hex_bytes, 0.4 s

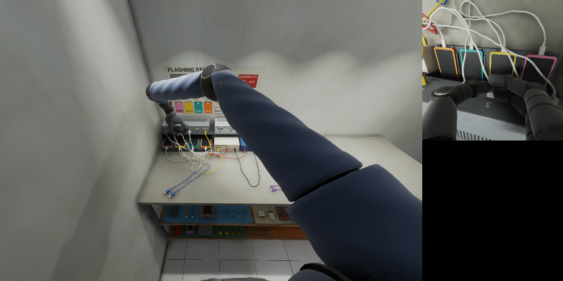R -220 623 817, 19 97 14, -98 19 2, 0, tips 0 -13 160, 15 1 159, -15 13 161. Base. Camera 753, 0 65 76, 100 0 0

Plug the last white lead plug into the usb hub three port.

7CC800808800800800FFF800800800800800800800800800800800800
